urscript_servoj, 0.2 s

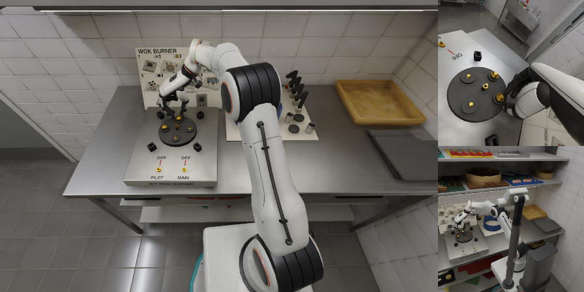R joints -13 42 69 18 77 -113, 688 280 106, -1 -1 -100, 3 100 -1, 22, tips 22 45 177, 34 88 178, 9 88 178, -14 57 94, -30 55 84. Torso joints 512. Base. Camera 18 150 711, 60 -6 -80, -10 -100 0
servoj([-0.2237, 0.7283, 1.2087, 0.3157, 1.3403, -1.9666])
rq_move(213)
set_thumb([0.022, 0.045, 0.177])
set_index([0.034, 0.088, 0.178])
set_middle([0.009, 0.088, 0.178])
set_ring([-0.014, 0.057, 0.094])
set_little([-0.030, 0.055, 0.084])
set_torso([0.512])
set_base([0.000, 0.000, 0.0000])

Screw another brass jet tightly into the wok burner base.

servoj([-0.2301, 0.6390, 1.3545, 0.3593, 1.2719, -1.9832])
rq_move(214)
set_thumb([0.022, 0.045, 0.176])
set_ring([-0.014, 0.057, 0.093])
